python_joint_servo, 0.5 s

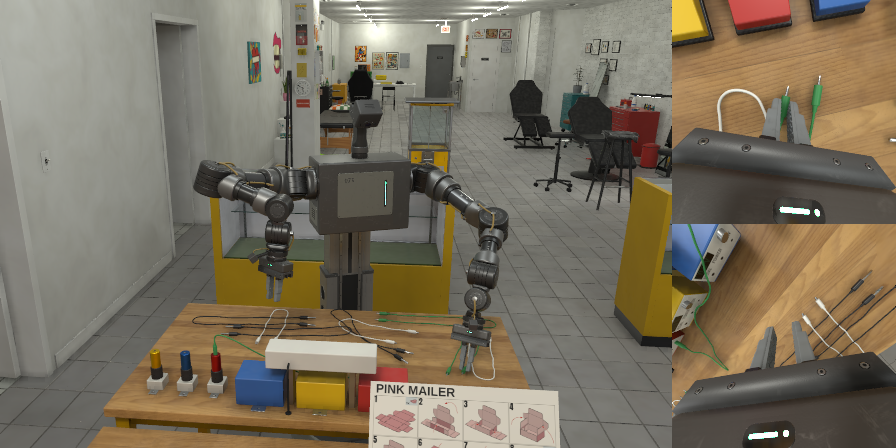R joints 115 54 -125 128 -75 -4 -145, 422 -392 202, 8 -12 -99, -82 -57 0, 23. L joints 76 20 -106 62 -40 -2 88, 680 156 20, 30 -29 -91, -70 -72 -1, 10. Torso joints 841. Base. Camera 2037 -610 943, -92 24 -30, 25 97 0
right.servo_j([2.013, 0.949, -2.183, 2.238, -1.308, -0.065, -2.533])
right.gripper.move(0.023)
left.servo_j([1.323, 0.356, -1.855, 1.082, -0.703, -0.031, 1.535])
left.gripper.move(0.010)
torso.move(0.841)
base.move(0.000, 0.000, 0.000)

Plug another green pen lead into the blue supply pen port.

right.servo_j([2.011, 0.950, -2.183, 2.238, -1.307, -0.067, -2.533])
left.servo_j([1.436, 0.525, -1.850, 1.447, -0.744, -0.068, 1.517])
left.gripper.move(0.000)
